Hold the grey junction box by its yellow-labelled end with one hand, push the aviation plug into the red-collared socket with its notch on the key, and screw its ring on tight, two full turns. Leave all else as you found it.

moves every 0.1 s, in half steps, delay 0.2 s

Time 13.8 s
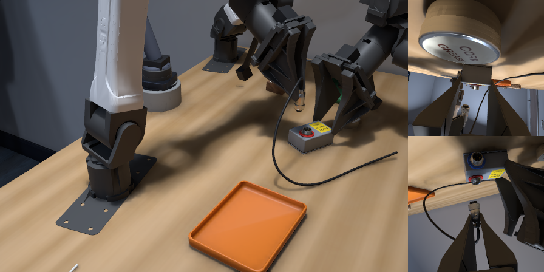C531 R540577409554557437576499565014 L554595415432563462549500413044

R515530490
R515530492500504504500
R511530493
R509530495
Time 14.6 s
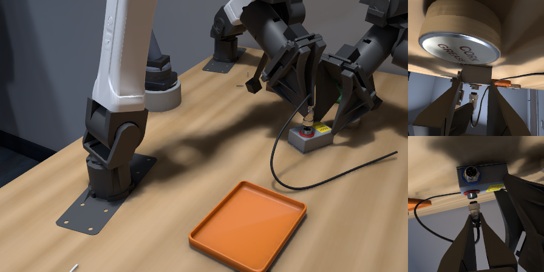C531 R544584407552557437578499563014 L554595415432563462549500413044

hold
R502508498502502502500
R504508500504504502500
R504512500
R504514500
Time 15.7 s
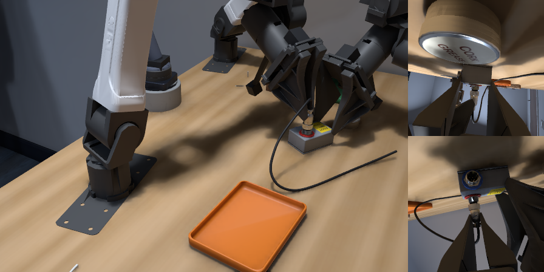C531 R544586407550559437579499562014 L554595415432563462549500413044

R483538512509502513500
R468542499502502522500
R464542494499500524500
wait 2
R463554506507502525500
R458566514513502530500
R444582518516504540500
R427600523519504548500
R419608522523506553500
R413612521522506557500
R411614525
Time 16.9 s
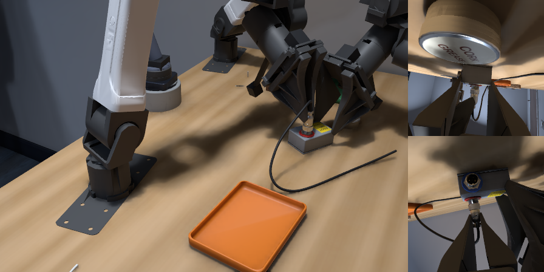C531 R544586408550559437578499562014 L554595415432563462549501413044

R417608521523506553500
R442580516516504540500
R467548513510502523500
R485524506505502513500
R500506502502500502500
R499504506502500502500
R497504506502500502500
hold
hold
R500506502502500502522
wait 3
R500502504502490502500
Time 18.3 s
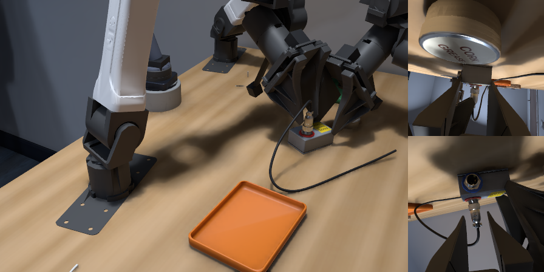C531 R544586408550559437578499562036 L554595415432563462549501413044

R502498502504474500500
R500496502506450501500
R502492502510428501500
R504490502510414503500
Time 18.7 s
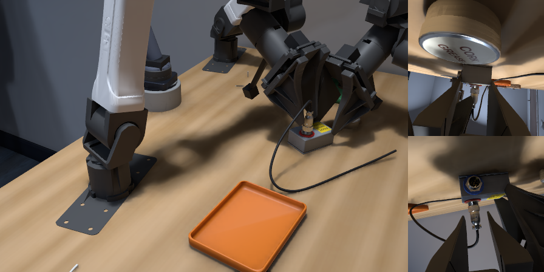C531 R544587408559560446567500574036 L554595415432563462549501413044

R504490500508410503500
R502494502504408502500
R500496502502408502500
R500500502500410500500
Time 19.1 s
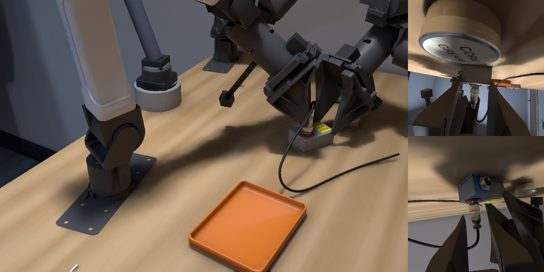C531 R545585408576564491514497599036 L554595415432563462549501413044

R498508502502410500500
R498510504502410500500
R502504504502408498500
R504504504502408498500
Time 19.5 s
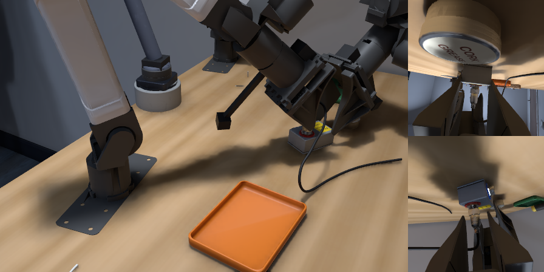C531 R544586408567565537454497589036 L554595415432563462549501413044

R504506502504410498500
R502508502506412499500
R502510502506412499500
R502508502504416498500
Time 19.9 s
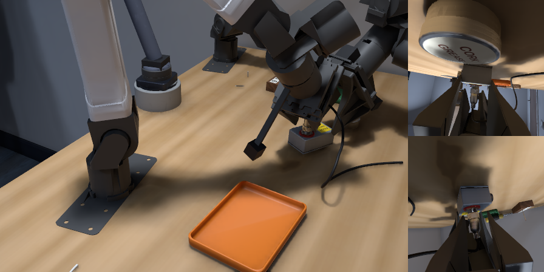C531 R545588409534563569411497546036 L554595415432563462549501413044

R500508502504420498500
R498506504504430500500
R495506506502448502500
R496504504500466502500 L502502498
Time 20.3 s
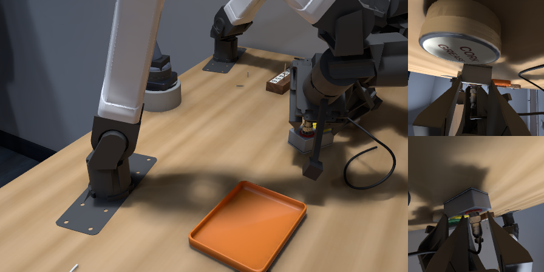C531 R545590409491562578401498489035 L554595415432563462549501413044

R500504504
hold
hold
hold
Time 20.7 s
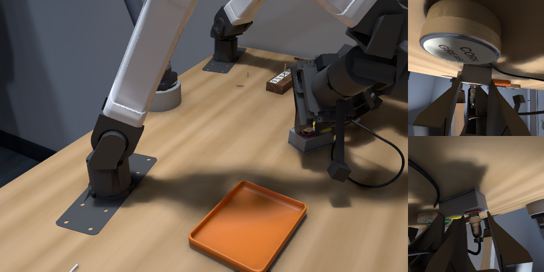C531 R544590409484563576402498480035 L554595415432563462549501413044

hold
R499504508500496500465
hold
hold
hold
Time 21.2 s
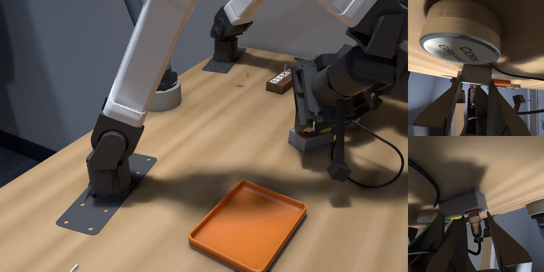C531 R545590409484563576402500480018 L554595415432563462549501413044

hold
R496502504502510500500
R498496504504528496500
R495494506504554496500
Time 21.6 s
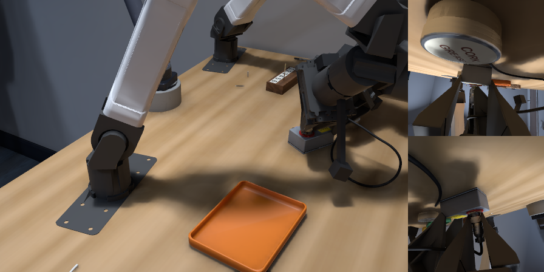C531 R545589409486563577402500482017 L554595415432563462549501413044

R493496509502576500500
R491498509502592504500
R491498509501596506500
R493498509503600506500
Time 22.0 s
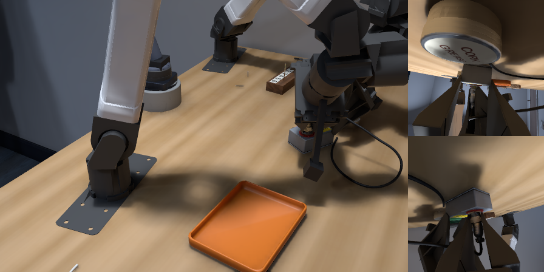C531 R545589409523563575404501529017 L554595415432563462549501413044

R495498508503600506500
R495498506506602505500
R495498506506602505500
R495502506505602507500
